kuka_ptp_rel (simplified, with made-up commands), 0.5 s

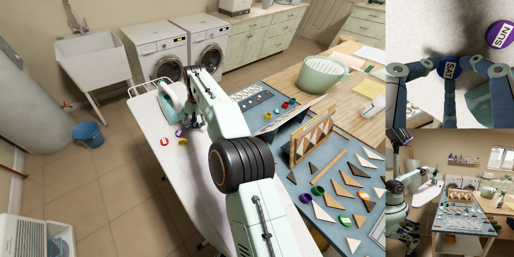R joints -51 58 33 -8 83 -41, 421 529 129, 0 -1 -100, -4 100 -1, 33, tips 0 -25 146, 21 12 146, -21 12 146. Torso joints 202. Base. Camera 38 256 665, 51 38 -77, 60 -80 0

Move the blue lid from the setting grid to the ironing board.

PTP_REL {A1 -0.09, A2 1.24, A3 -0.22, A4 -0.04, A5 -0.98, A6 0.24}
GRIP(41.1)
SET_thumb({thumb_x 0.0, thumb_y -17.8, thumb_z 5.3})
SET_index({index_x 18.7, index_y 12.7, index_z 8.3})
SET_middle({middle_x -18.1, middle_y 11.5, middle_z 6.5})
